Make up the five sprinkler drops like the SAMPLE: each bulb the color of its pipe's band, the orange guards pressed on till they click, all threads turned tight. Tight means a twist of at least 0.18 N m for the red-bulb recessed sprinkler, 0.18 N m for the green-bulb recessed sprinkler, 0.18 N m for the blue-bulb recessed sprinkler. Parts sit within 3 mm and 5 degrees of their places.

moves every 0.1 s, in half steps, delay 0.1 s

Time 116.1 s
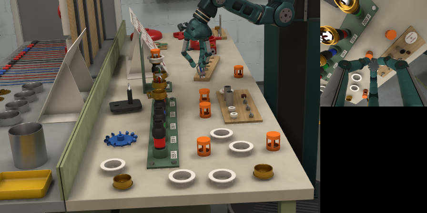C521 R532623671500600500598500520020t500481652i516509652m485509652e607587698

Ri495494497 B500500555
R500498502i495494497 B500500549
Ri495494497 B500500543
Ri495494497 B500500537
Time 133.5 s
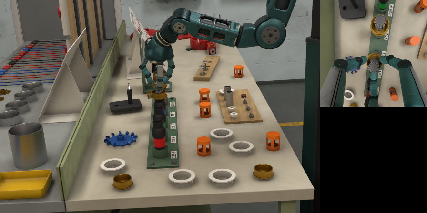C521 R492626640492598519591515461036t500473652i523513653m477513652e577583614

R500494500477500492500
R500494500476500491500
R499496499480500492500
hold
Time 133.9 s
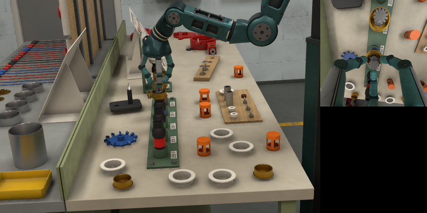C521 R493625639499600503591502460036t500473652i523513653m477513652e572581617

hold
hold
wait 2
Rt500504500i496498500m503498500
R501500499499502499500t500510500i495497500m508495500
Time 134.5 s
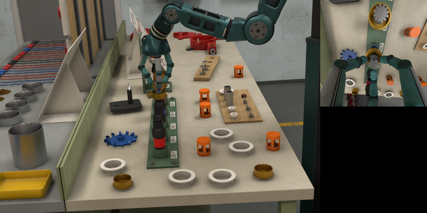C521 R493625639499600500592501460036t500473652i523513653m477513652e572581617

Rm508495500
R500500500500510500500t500505500i495497500m504498500
R500500500501552499500t500501499i499499499
R503500500501594499500t500504498i495497497m506497497
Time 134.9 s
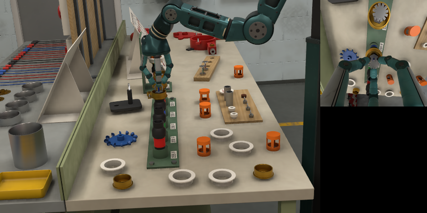C521 R493625639500600500588500453025t500480653i519511653m481511653e571581617

R501502499500616500500t500508496i491495495m510494495
R500500500500620500500t500511495i490494495m512493493
R499500501501620499500m512493494
R499498501501612499500m511493495
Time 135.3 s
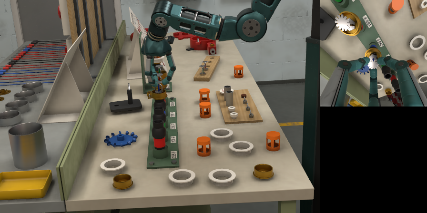C521 R493625639500600499524499403023t500480652i517510651m483510652e560576615

R500498500503572500500t500510496m511493495
hold
R501498501500504500500t500508497i493496497m509494495
Rt500507498i495497498m508495497
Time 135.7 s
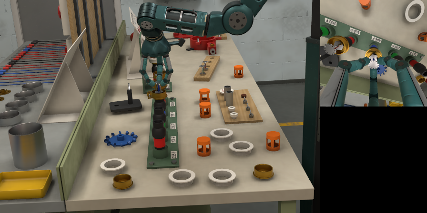C521 R493625639500600501482501402023t500481652i517510652m483510652e555572615

Rt500505498i496497498m506496497
R500498500500498500500t500502499i498499499m502498499
R500500500500488500500t500499500i500500499m500500499
R500500500500452500500t500499500i501500500m499500500
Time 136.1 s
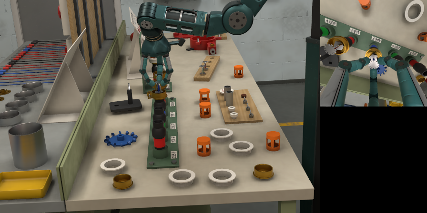C521 R493625639500600500482500402024t500480653i517510652m482510653e555572615

R500500500499416499500t500498500i501501500m499501500
R500500500500396500500t500498499i502501500m498501500
R500500500499392501500t500496499i503502500m497502500
R500500500499392501500
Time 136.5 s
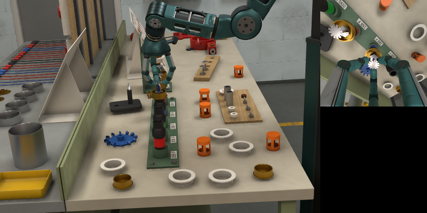C521 R493625639501600500533500406028t500478653i519511652m481511652e563577615

R499500501500400503500t500497500
R499500501500436503500
hold
R501500499500496500500i501501501
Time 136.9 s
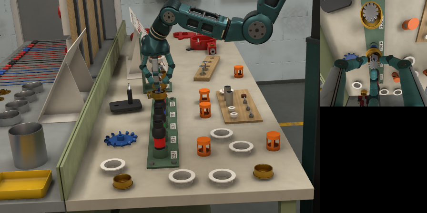C521 R492625639500600500585500448034t500474652i522513652m478513653e571581617

R501500499
hold
R497500503m499500500
R482500513
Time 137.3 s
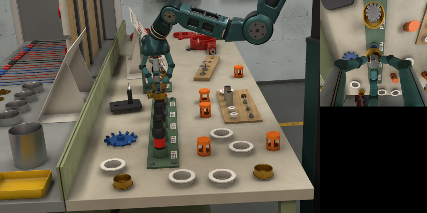C521 R493625639500600500585500448035t500474652i523513653m478513653e571581617

R468498516
R470498497
R486500471
R512500459
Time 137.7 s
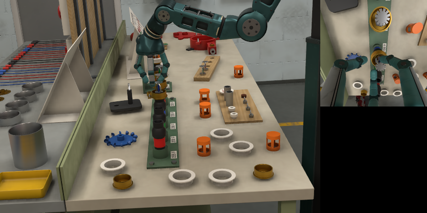C521 R488625641500600500585500448036t500474652i524514653m477513653e566579618

R530502457i494497498
R537500469i490494497
R542500490i489494496
R537502519i496498499
